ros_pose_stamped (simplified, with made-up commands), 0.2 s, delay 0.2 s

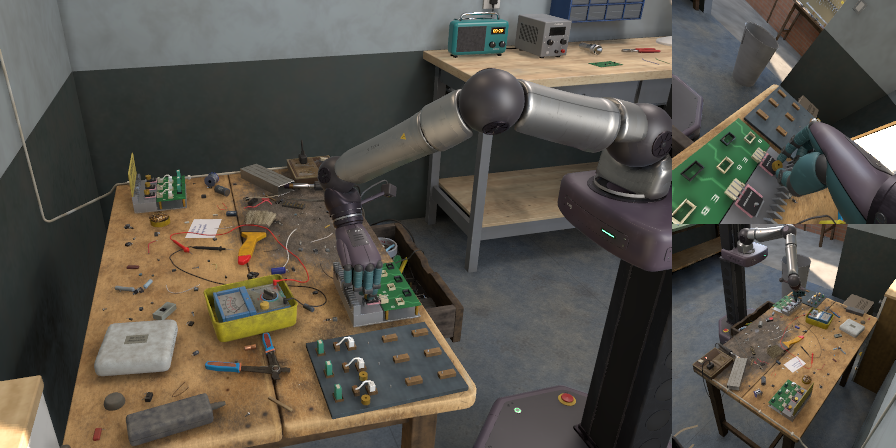R 559 -65 60, 0 0 -100, -12 99 0, 0, tips 11 37 123, 18 58 125, 7 44 73, -10 41 66, -21 40 59. Base. Camera 860 867 714, -22 -86 -46, -97 25 -1
pose: {position: {x: 0.5591, y: -0.0647, z: 0.0601}, orientation: {x: 0.058, y: -0.998, z: -0.002, w: 0.002}}
gripper: {position: 0.0000}
thumb: {thumb_x: 0.0108, thumb_y: 0.0370, thumb_z: 0.1234}
index: {index_x: 0.0176, index_y: 0.0581, index_z: 0.1251}
middle: {middle_x: 0.0068, middle_y: 0.0444, middle_z: 0.0733}
ring: {ring_x: -0.0096, ring_y: 0.0408, ring_z: 0.0659}
little: {little_x: -0.0212, little_y: 0.0399, little_z: 0.0592}
base: {forward: 0.0000, left: 0.0000, turn_left: 0.000}

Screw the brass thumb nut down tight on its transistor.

pose: {position: {x: 0.5580, y: -0.0657, z: 0.0601}, orientation: {x: 0.057, y: -0.998, z: -0.001, w: 0.003}}
gripper: {position: 0.0051}
thumb: {thumb_x: 0.0164, thumb_y: 0.0308, thumb_z: 0.1232}
index: {index_x: 0.0151, index_y: 0.0632, index_z: 0.1251}
middle: {middle_x: 0.0068, middle_y: 0.0443, middle_z: 0.0733}
ring: {ring_x: -0.0097, ring_y: 0.0408, ring_z: 0.0656}
little: {little_x: -0.0208, little_y: 0.0399, little_z: 0.0588}
